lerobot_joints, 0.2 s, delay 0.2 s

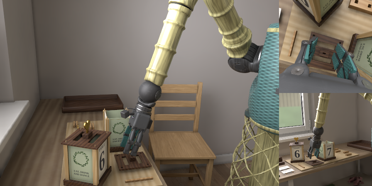R joints 135 7 -12 115 -15 1 37, 722 -395 830, 33 -14 -93, -56 -83 -8, 54. Torso joints 602. Base. Camera 1324 176 1275, -73 -63 -26, -66 75 3
{"j1.pos": 134.5, "j2.pos": 6.5, "j3.pos": -12.0, "j4.pos": 114.8, "j5.pos": -14.7, "j6.pos": 1.3, "j7.pos": 37.4, "grip.pos": 48, "t1.pos": 601.8, "forward.pos": 0.0, "left.pos": 0.0, "turn_left.pos": 0.0}

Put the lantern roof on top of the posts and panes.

{"j1.pos": 133.4, "j2.pos": 6.6, "j3.pos": -12.1, "j4.pos": 115.0, "j5.pos": -14.7, "j6.pos": 2.7, "j7.pos": 37.2, "grip.pos": 48, "t1.pos": 601.8, "forward.pos": 0.0, "left.pos": 0.0, "turn_left.pos": 0.0}
